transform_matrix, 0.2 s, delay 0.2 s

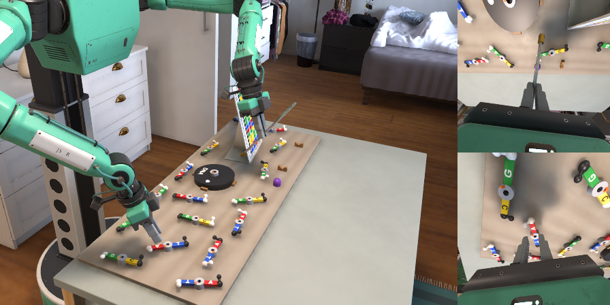R 536 -382 66, 30 22 -93, -58 81 0, 21. L 652 56 186, 35 -7 -93, 20 98 0, 7. Base. Camera 1040 -1094 770, -35 81 -48, 91 41 3
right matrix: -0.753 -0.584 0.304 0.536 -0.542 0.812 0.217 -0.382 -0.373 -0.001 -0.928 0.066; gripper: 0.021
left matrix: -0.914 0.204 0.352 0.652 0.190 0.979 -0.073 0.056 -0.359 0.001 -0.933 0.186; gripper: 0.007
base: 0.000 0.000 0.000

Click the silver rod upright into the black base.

right matrix: -0.753 -0.584 0.303 0.536 -0.542 0.812 0.216 -0.382 -0.373 -0.002 -0.928 0.065
left matrix: -0.857 -0.046 0.513 0.624 -0.039 0.999 0.025 0.032 -0.513 0.001 -0.858 0.193; gripper: 0.000
